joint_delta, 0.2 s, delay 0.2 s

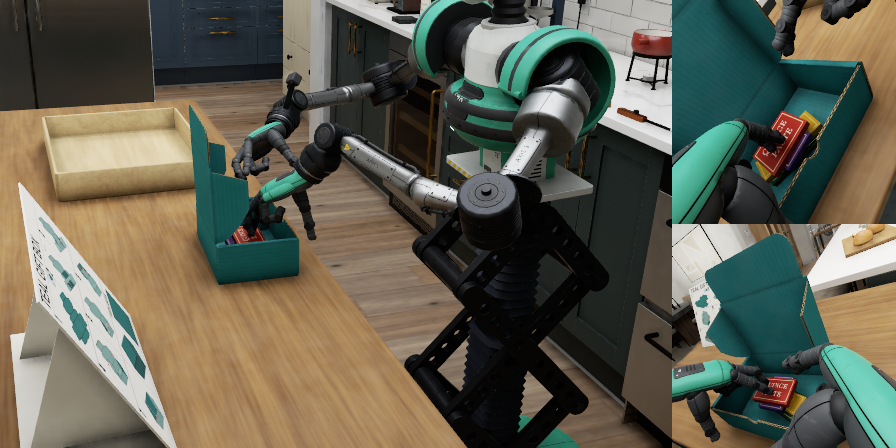R joints 16 59 -25 115 93 -33 33, 462 -110 988, -8 87 -48, 100 9 0, 96, tips 15 -12 123, 23 104 125, 6 107 125, -10 40 66, -21 39 60. L joints 55 36 -65 111 39 -70 37, 477 24 913, 0 1 -100, -87 49 0, 96, tips 15 12 123, 24 -106 124, 6 -104 125, -10 -40 66, -22 -40 59. Torso joints 294. Base. Camera 845 1466 1552, -29 -88 -39, -95 30 2

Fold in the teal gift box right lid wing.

R504497499496501497499500t500500500i500502500m500500500r500499499l500500500 L501492495480518490491500t500500501i500500500m500498502r500500500l500500500 B500500500
